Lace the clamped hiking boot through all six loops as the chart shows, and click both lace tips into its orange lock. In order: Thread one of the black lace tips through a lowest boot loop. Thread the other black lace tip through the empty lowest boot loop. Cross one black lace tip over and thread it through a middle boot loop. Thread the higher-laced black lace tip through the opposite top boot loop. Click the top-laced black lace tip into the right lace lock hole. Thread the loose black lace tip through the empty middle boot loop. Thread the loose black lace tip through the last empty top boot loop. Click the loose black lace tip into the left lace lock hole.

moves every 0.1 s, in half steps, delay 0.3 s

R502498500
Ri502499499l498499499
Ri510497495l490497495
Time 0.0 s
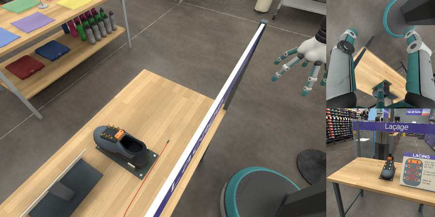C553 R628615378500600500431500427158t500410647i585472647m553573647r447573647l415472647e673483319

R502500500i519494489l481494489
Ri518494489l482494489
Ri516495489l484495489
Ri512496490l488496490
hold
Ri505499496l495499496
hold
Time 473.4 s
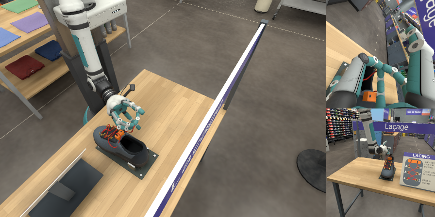C553 R472651344565523427425501434002t500494634i589471645m506508635r494509635l390464630e421540422

R471512504496510497500
R477514505498510500500
R479514503498508500500
R481514503498506500500
R486512502
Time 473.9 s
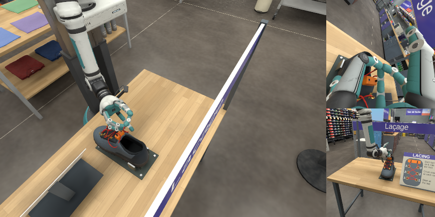C553 R464653344558521421419501441002t500494634i589471645m506508635r494509635l390464630e419542420

R491510503
R495510503500502498500
R496506501
R498502502
hold
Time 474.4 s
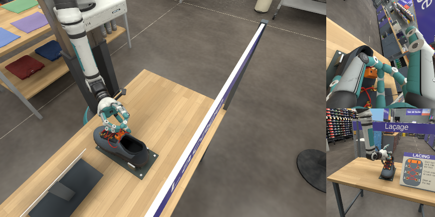C553 R459657344554519418416500445002t500494634i589471645m506508635r494509635l390464630e419546419

hold
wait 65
R498500502
R497502504
R497502504
R500502502
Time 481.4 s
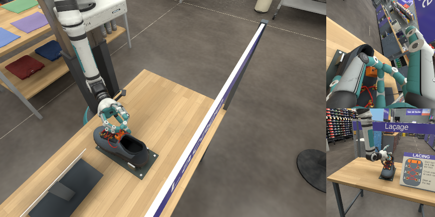C553 R459658344553519418416501446002t500494634i589471645m506508635r494509635l390464630e419547418

hold
R500502502
R497502504
hold
hold
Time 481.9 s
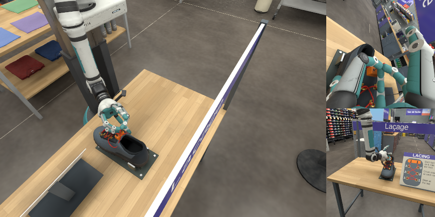C553 R459659344553519418416501446002t500494634i589471645m507508635r494509636l390464630e419548418

hold
R497500504498500500500
R495500503
R495502503496500499500
R495502503496500497500
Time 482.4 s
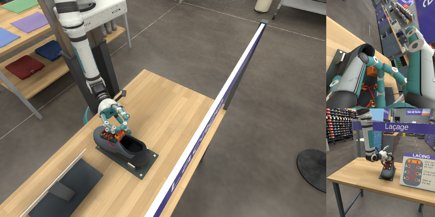C553 R459659344553519417416501446002t500494634i589471645m507508635r494509636l390464630e419548418

R495502505496500497500
hold
R495502505498500500500
R495502503498500498500
R495502503
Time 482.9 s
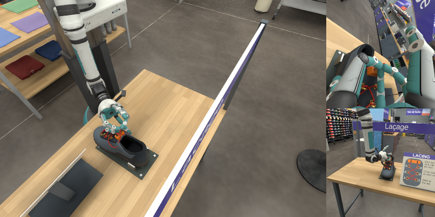C553 R458660345554515417416501446002t500494634i589471645m507508635r494509636l390464630e419550417

hold
R495502503
hold
hold
hold
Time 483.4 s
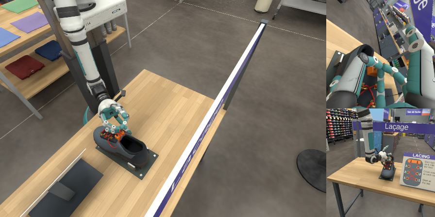C553 R458659345554514417416501446002t500494634i589471645m507508635r494510636l390464630e419551417

R495502505498500500500
hold
R493502505498500500500
hold
hold
hold
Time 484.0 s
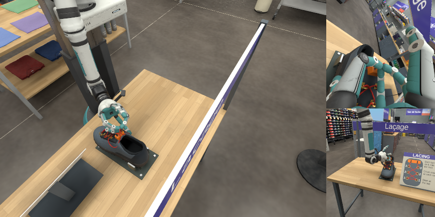C553 R458660345554512417416501446003t500494634i589471645m507508635r494510636l390464630e419552416

R495504503
hold
R495506503500500500500
hold
R500500502
hold
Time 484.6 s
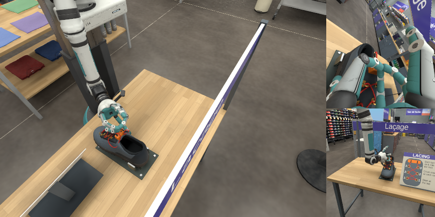C553 R457660346554512417416501446000t500497631i589471645m507508634r494509636l390464630e418553416

hold
hold
hold
hold
hold
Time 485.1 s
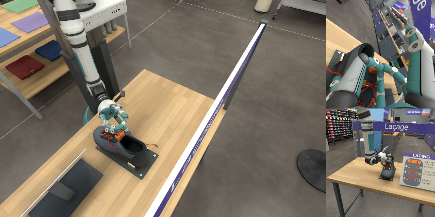C553 R457661346554512417416501446000t500497631i589471645m507508634r494509636l390464630e418553416

hold
hold
hold
hold
hold
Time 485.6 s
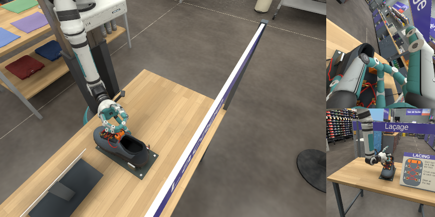C553 R457661346554512417416501446000t500497631i589471645m507508634r494509636l390464630e418553416

hold
hold
hold
hold
hold
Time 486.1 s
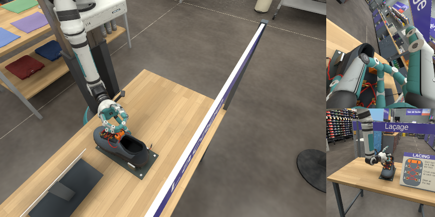C553 R457661346554512417416501446000t500497631i589471645m507508634r494509636l390464630e418553416

hold
hold
hold
hold
hold
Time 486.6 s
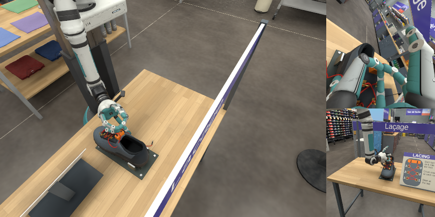C553 R457661346554512417416501446000t500497631i589471645m507508634r494509636l390464630e418553416

hold
hold
hold
hold
hold
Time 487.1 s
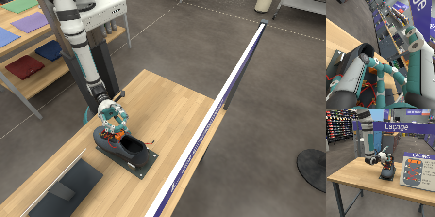C553 R457661346554512417416501446000t500497631i589471645m507508634r494509636l390464630e418553416

hold
hold
hold
hold
hold
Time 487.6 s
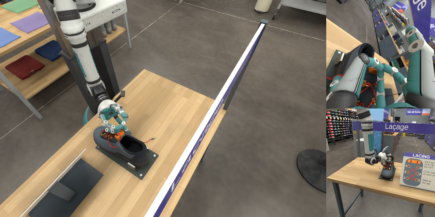C553 R457661346554512417416501446000t500497631i589471645m507508634r494509636l390464630e418553416

hold
hold
hold
hold
hold
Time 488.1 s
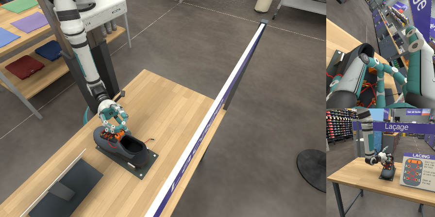C553 R457661346554512417416501446000t500497631i589471645m507508634r494509636l390464630e418553416

hold
hold
hold
hold
hold
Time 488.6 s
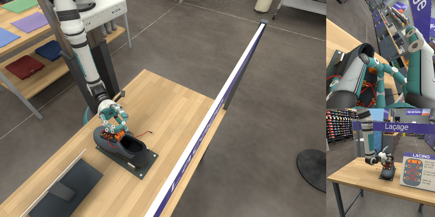C553 R457661346554512417416501446000t500497631i589471645m507508634r494509636l390464630e418553416

hold
hold
hold
hold
hold
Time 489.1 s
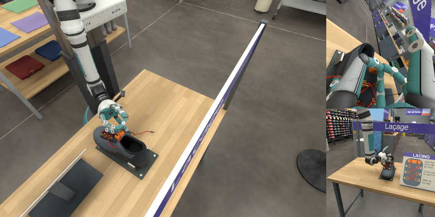C553 R457661346554512417416501446000t500497631i589471645m507508634r494509636l390464630e418553416

hold
hold
hold
hold
hold
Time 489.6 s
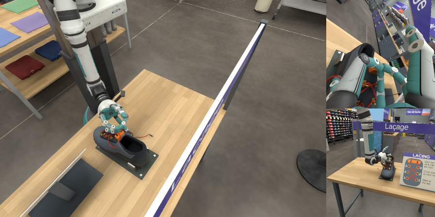C553 R457661346554512417416501446000t500497631i589471645m507508634r494509636l390464630e418553416

hold
hold
hold
hold
hold
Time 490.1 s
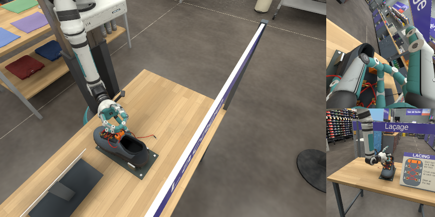C553 R457661346554512417416501446000t500497631i589471645m507508634r494509636l390464630e418553416

hold
hold
hold
hold
hold
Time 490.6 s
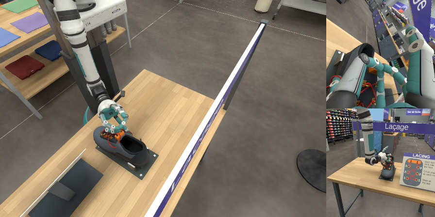C553 R457661346554512417416501446000t500497631i589471645m507508634r494509636l390464630e418553416

hold
hold
hold
hold
hold
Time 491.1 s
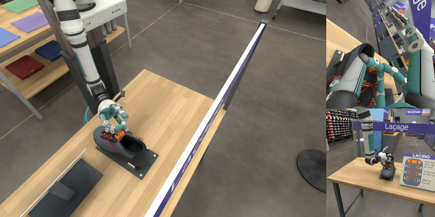C553 R457661346554512417416501446000t500497631i589471645m507508634r494509636l390464630e418553416

hold
hold
hold
hold
hold
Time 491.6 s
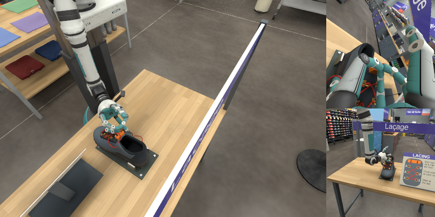C553 R457661346554512417416501446000t500497631i589471645m507508634r494509636l390464630e418553416

hold
hold
hold
hold
hold
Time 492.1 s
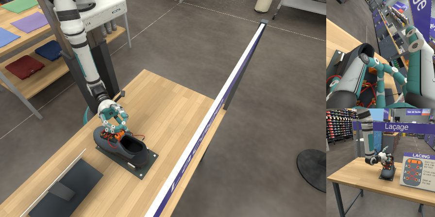C553 R457661346554512417416501446000t500497631i589471645m507508634r494509636l390464630e418553416

hold
hold
hold
hold
hold
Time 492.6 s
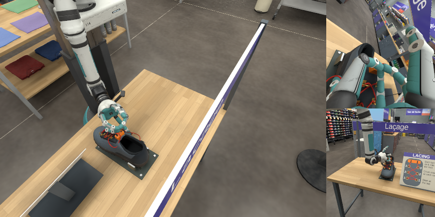C553 R457661346554512417416501446000t500497631i589471645m507508634r494509636l390464630e418553416

hold
hold
hold
hold
hold
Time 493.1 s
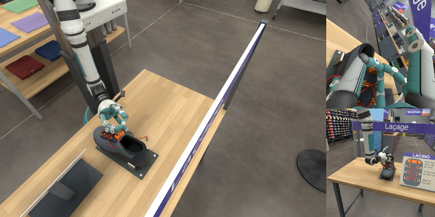C553 R457661346554512417416501446000t500497631i589471645m507508634r494509636l390464630e418553416

hold
hold
hold
hold
hold
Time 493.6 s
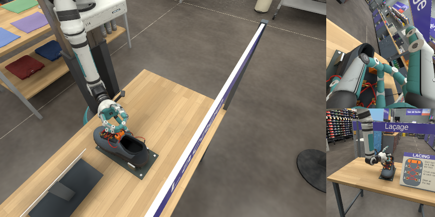C553 R457661346554512417416501446000t500497631i589471645m507508634r494509636l390464630e418553416

hold
hold
hold
hold
hold
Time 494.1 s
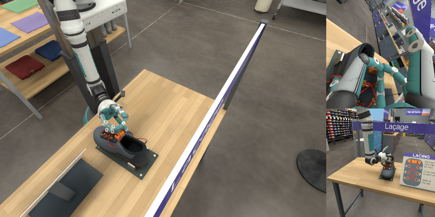C553 R457661346554512417416501446000t500497631i589471645m507508634r494509636l390464630e418553416

hold
hold
hold
hold
hold
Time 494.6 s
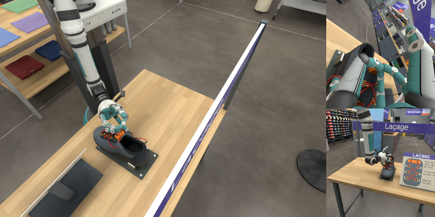C553 R457661346554512417416501446000t500497631i589471645m507508634r494509636l390464630e418553416

hold
hold
hold
hold
R503492505
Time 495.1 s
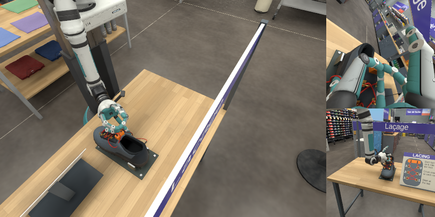C553 R457661346554512417416501446000t500497631i589471645m507508634r494509636l390464630e418553416

R511486510500498500500
R520482515502494500500
R527478518502488502500
R537482522502480502500
R543486525502472502500
R540492531502468502500
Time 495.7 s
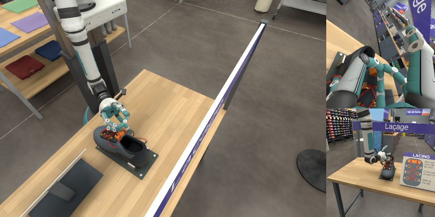C553 R460659347556513418417501444000t500497631i589471645m507508634r494509636l390464630e419551417

R529496537502468500500
R517498545504468501500
R506500550504468503500
R491506555501468504500
R477512555503472505500
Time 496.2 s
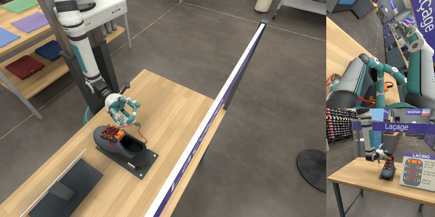C553 R470656355573515434433501426000t500497631i589471645m507508634r494509636l390464630e418547418

R466516549503480505500
R463518541503488505500
R469514530501492504500
R481508519501494504500
R490502511
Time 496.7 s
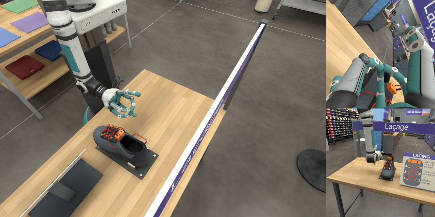C553 R468659369587520454453501412000t500497631i589471645m507508634r494509636l390464630e410546416

hold
hold
R500498502
hold
hold
